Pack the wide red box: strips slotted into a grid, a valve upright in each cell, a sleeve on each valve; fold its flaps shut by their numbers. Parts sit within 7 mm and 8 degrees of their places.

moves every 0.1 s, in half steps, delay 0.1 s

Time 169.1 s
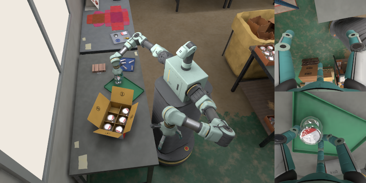C552 R454866573509599489560486421043t500437646i510508648m490509648e502782619 L538777380500600500456500590142t500582647i571459647m429459647e604737362

Rt500521500i495489496m505488496
Rt500520502i494485493m506484494
Rt500516503i495484493m507481491
hold
hold
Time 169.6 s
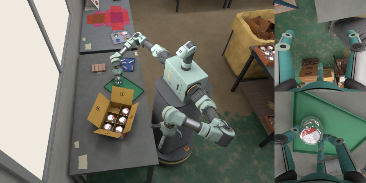C552 R454866573509599489560486421042t500436647i510506648m491506647e502782619 L538777380500600500456500590142t500582647i571459647m429459647e604737362

hold
hold
R502490502
R502476502
R500452500
R501426496
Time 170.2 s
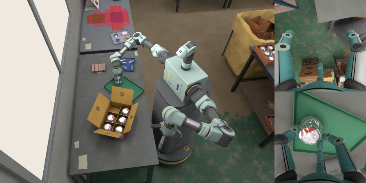C552 R454864573509599489560486421042t500434647i510504647m491505646e502782619 L538777380500600500456500590142t500582647i571459647m429459647e604737362

R502398490
R503378486
R502366478
R502366468
R501370453
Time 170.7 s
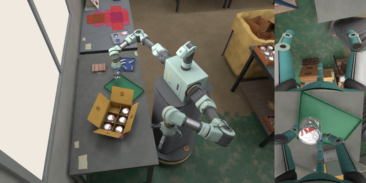C552 R453841571509599489560486421042t500434647i510504647m491504646e504776621 L538777381500600500456500590142t500582647i571459647m429459647e604737362

R502376439
R499386422500498500500
R499398408
R499414392
R499430380
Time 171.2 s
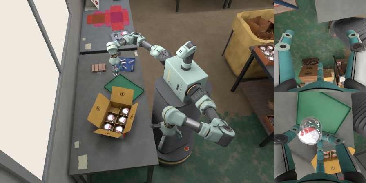C552 R453818556509599489561486422042t500434647i510504647m491504646e495778614 L538777381500600500456500590142t500582647i571459647m429459647e604737362

R500450372
R499466367e416494398
R500480365e424488398
R498490365e431490395
R498502365
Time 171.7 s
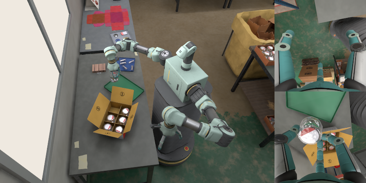C552 R452809528509599490561486422042t500434647i510504647m491504646e478778595 L538777380500600500456500590142t500582647i571459647m429459647e604737362

R500514365500498500500
R499532369
R498548375e464526393
R499568388e476540406
R499584402e484550413
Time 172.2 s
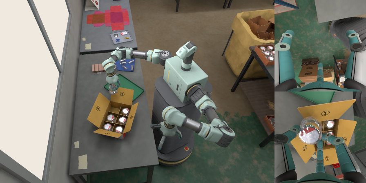C552 R451815500510599490562486422042t500434647i510504647m491504646e466781571 L538777380500600500456500590142t500582647i571459647m429459647e604737362

R501602423e495566432
R501612441498498502500
R501608464
R502596480
R501570494
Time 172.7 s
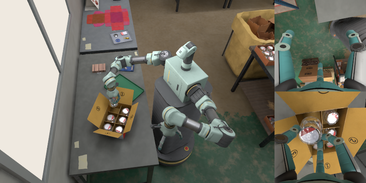C552 R451837486509599490562486423042t500434647i510504647m491504646e465793558 L538777380500600500456500590142t500582647i571459647m429459647e604737362

R502546498
R502522500
hold
R502500502
hold
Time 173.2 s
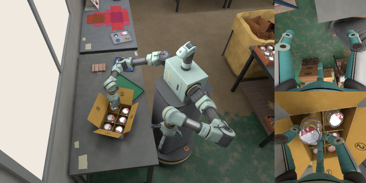C552 R451846485509599489562486423042t500434647i510504647m491504646e467800557 L538777380500600500456500590142t500582647i571459647m429459647e604737362

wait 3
R501496504
hold
R501496504
hold
hold
R502504502
R502512502
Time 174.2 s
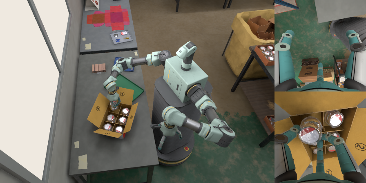C552 R451846485509599489562486423042t500434647i510504647m491504646e467800558 L538777380500600500456500590142t500582647i571459647m429459647e604737362

R503530505
R504544503
R504556503
R502562502
R502562502
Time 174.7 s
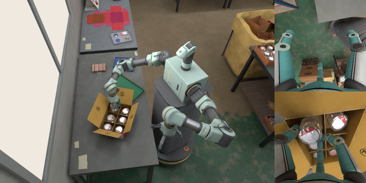C552 R451854485509599489562486423042t500434647i510504647m491504646e469804558 L538777380500600500456500590142t500582647i571459647m429459647e604737362

R502558502
R502544502
R502530502
hold
R502504502
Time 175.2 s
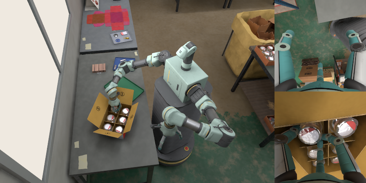C552 R451865485509599489562486423042t500434647i510504647m491504646e471810558 L538777380500600500456500590142t500582647i571459647m429459647e604737362

hold
hold
hold
Rt500492500i500504499m497502500
Ri500506498m496503500
Rt500490499i501508499m495503500
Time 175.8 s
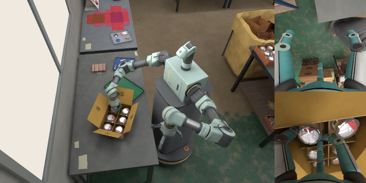C552 R451865485509599489562486423045t500430647i510505646m490505646e472810558 L538777380500600500456500590142t500582647i571459647m429459647e604737362

Rt500490498i501502500m497502500
Rt500496499i501498501m501500500
Rt500501500i500496501m503499500
Rt500504501
hold
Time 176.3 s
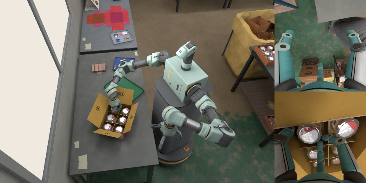C552 R451865486509599489562486423053t500422646i511507647m488507646e472810558 L538777380500600500456500590142t500582647i571459647m429459647e604737362

hold
R502490502
R502482502
R502468502
R502456502
R502444502
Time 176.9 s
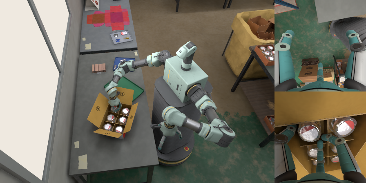C552 R451862486509599489562486423051t500424647i510506647m490506646e471809558 L538777380500600500456500590142t500582647i571459647m429459647e604737362

R502440502
R502448500
R502462500
R502478500
R502488502
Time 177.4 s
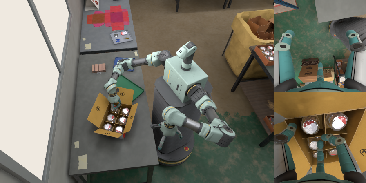C552 R451852485509599489562486423051t500424647i510506647m490506646e469803558 L538777380500600500456500590142t500582647i571459647m429459647e604737362

hold
hold
hold
R502488502t500511500i513507500m487507501
R501474504500498500500t500523500i516509500m484509501
R502448509500494500500t500521500
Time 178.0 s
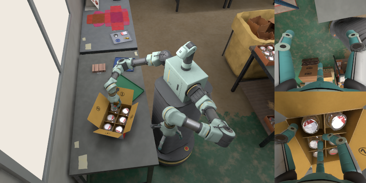C552 R451851486509599489562486423054t500431647i516509647m484509647e468802558 L538777380500600500456500590142t500582647i571459647m429459647e604737362

R503426517500488502500t500517500i507504500m493504500
R505404538499480504500t500512500
R507394560499472504500t500511500
R511402588499466504500t500512500
R516420609501462504500t500513500
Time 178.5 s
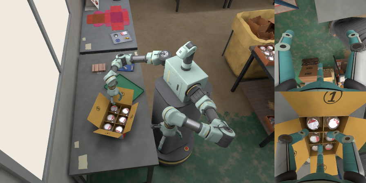C552 R452834492508599490572487432052t500457647i526515647m474515647e466792563 L538777380500600500456500590142t500582647i571459647m429459647e604737362

R516444625501460506500t500503499i497498499m503498499
R516462636501458506500t500510496i486492494m514492494
R518478640499458504500t500504499i497498499m503498499
R518490640499458504500t500512497i491495496m510495496
R518500640501460504500t500500502i508505503m492505503
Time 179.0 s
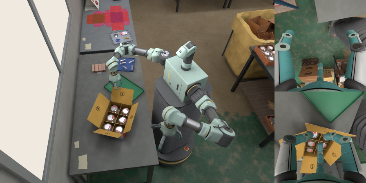C552 R455824519507599492589491456032t500471645i519511644m481511644e473781586 L538777380500600500456500590142t500582647i571459647m429459647e604737362

R518508640501460504500
R520512640501460504500
R520516640501458504500
R518516640501458504500
R518516638501458504500
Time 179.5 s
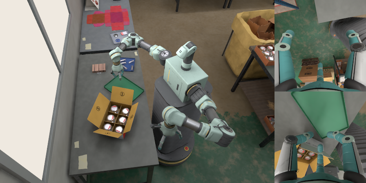C552 R458826549505600494599494484043t500470647i525515646m474515647e490776610 L538777380500600500456500590142t500582647i571459647m429459647e604737362

R518516638501460504500
R518518638501460504500
R518518638503458505500
R518520638503458505500
R520524638503458505500
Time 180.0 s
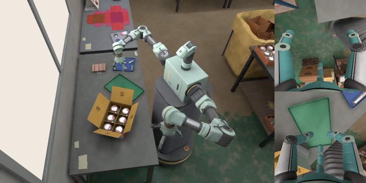C552 R461831578504600496599497514043t500470647i526515646m474515647e511770625 L538777380500600500456500590142t500582647i571459647m429459647e604737362

R518528636501458504500
R519536634501458504500
R517542632503458505500
R518554628504460503500
R517564622504460503500
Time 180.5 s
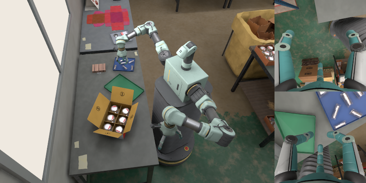C552 R464839607502600498590499543043t500470647i526515646m474515647e526763631 L538777381500600500456500590142t500582647i571459647m429459647e604737362

R516580607504462503500e509510504
R513590592504466503500
R509594567502474502500
R507588546502484502500
R506570524502492502500
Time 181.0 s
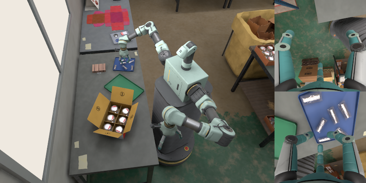C552 R466857627501600500577500564043t500470647i526515646m474515647e528764632 L538777381500600500456500590142t500582647i571459647m429459647e604737362

R504546511502496502500
R504524503
hold
hold
hold
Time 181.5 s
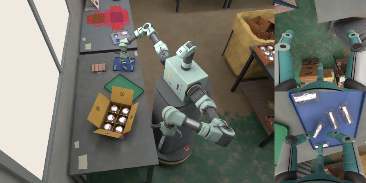C552 R466865630500600500575500566043t500470647i526515646m474515647e525767631 L538777381500600500456500590142t500582647i571459647m429459647e604737362

hold
hold
hold
R503496496
R503496494
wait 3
